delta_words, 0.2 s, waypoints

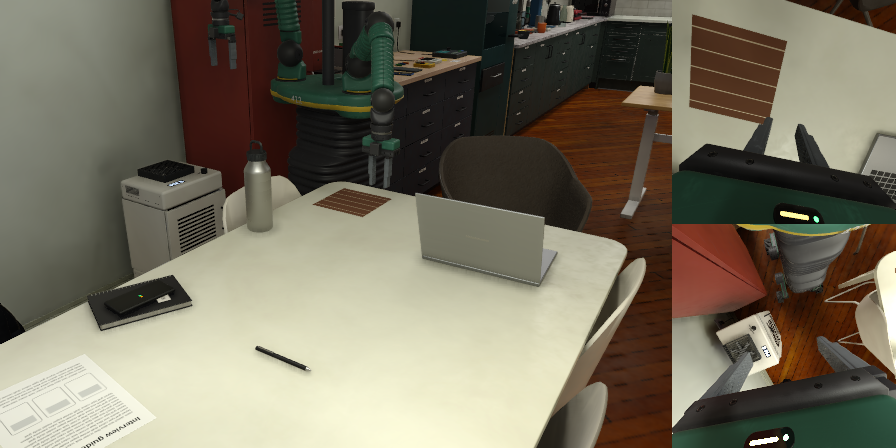R -431 339 2346, 0 100 0, 72 0 -69, 110. L 141 626 1802, 0 100 0, 85 0 -53, 40. Base. Camera 739, 0 39 92, 100 0 0

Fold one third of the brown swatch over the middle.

R down 1 near 4 tipaway 0 L down 3 near 3 tipaway 0 B466522494
